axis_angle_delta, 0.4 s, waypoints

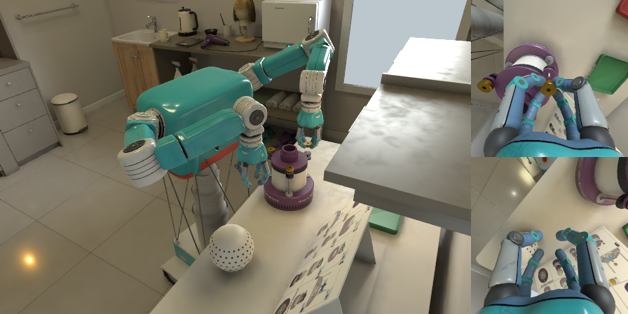R 440 -181 202, 0 1 -100, 98 21 0, 32, tips 0 -23 124, 23 0 123, 0 23 123, -22 0 123. L 458 89 199, 0 0 -100, 31 95 0, 19, tips 0 15 123, 17 0 122, 0 -17 123, -15 0 123. Base. Camera 945 -754 783, -59 59 -55, 74 67 -6

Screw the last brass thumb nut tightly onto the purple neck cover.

right position: 0.0 0.0 0.0; gripper: 3.2; thumb: 0.0 0.0 0.0; index: 0.0 0.0 0.0; middle: 0.0 0.0 0.0; ring: 0.0 0.0 0.0
left position: -0.1 0.1 -0.5; rotation: -0.05 0.03 1.00 8.6; gripper: 0.4; thumb: 0.0 -0.9 -0.4; index: -1.2 0.0 -0.5; middle: 0.0 1.3 -0.6; ring: 1.4 0.0 -0.7
base: 0.0 0.0 0.0
